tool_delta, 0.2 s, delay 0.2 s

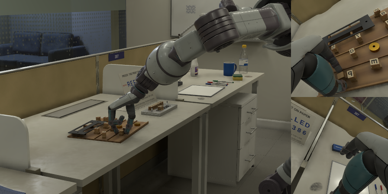R 331 268 2579, 0 100 0, -81 0 59, 119, tips 21 -14 152, 30 130 154, 6 130 155. L -101 524 1860, -1 100 0, 99 1 -13, 10, tips 21 -36 153, 23 -80 155, 9 -54 92. Base. Camera 555, 0 20 98, 100 0 0

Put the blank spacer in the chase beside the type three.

R500500500 L500500502500500500493t500495500i500505500m500501499 B500500500
